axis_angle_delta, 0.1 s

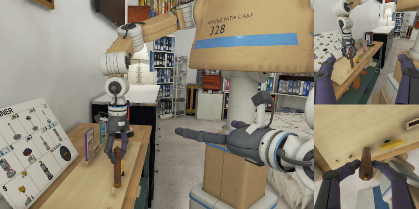R 421 -192 914, 0 -1 -100, -91 -42 0, 21, tips 0 -20 146, 0 18 146. L 382 137 1090, -26 -96 -7, -97 26 1, 126, tips 0 75 146, 0 -74 147. Base. Camera 769 410 1223, -64 -75 -18, -76 64 3

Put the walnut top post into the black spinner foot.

right position: 0.0 0.0 0.0; gripper: 0.3; thumb: 0.0 3.3 -1.8; index: 0.0 -4.4 -2.9
left position: 0.0 0.0 0.0; rotation: 0.68 0.64 0.36 0.1
base: 0.0 0.0 0.0
